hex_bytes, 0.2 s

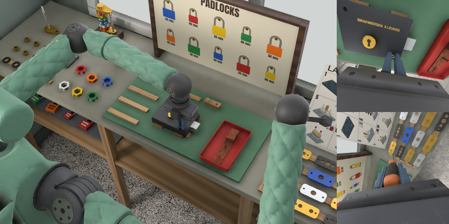R 311 1080 815, 24 90 36, 5 36 -93, 29. L -29 1298 1028, 0 100 -1, 84 -1 -53, 9. Camera 1361, -5 76 64, 100 6 0

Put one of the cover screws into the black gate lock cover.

800800800800800800FDF8028058018097EAD3AFF3
